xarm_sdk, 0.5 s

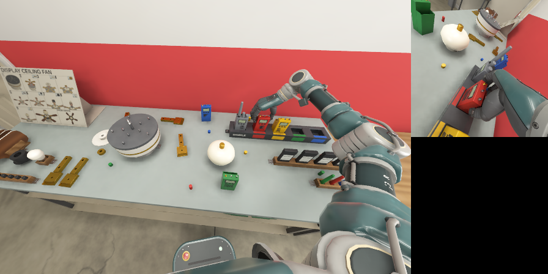R 585 -372 903, -1 0 -100, 21 98 0, 50, tips 15 10 125, 21 76 126, 4 75 126, -13 67 122, -28 69 109. Base. Head -9 50. Camera 130 -18 1378, 63 -10 -77, -16 -99 0
arm.set_servo_cartesian([584.8, -371.5, 902.9, -180.0, -0.5, 167.6])
arm.set_gripper_position(443)
arm.move_thumb(14.9, 10.2, 124.6)
arm.move_index(21.1, 75.6, 125.7)
arm.move_middle(4.3, 75.0, 125.7)
arm.move_ring(-12.8, 66.7, 122.0)
arm.move_little(-27.7, 68.9, 109.3)
base.move(0.0, 0.0, 0.0)
head.move(-9.2, 50.1)

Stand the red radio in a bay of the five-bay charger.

arm.set_servo_cartesian([585.3, -371.6, 893.0, -180.0, -0.3, 167.8])
arm.set_gripper_position(310)
arm.move_thumb(15.5, 25.6, 122.6)
arm.move_index(21.1, 67.0, 124.2)
arm.move_middle(4.4, 67.4, 123.6)
arm.move_little(-27.6, 68.8, 109.3)
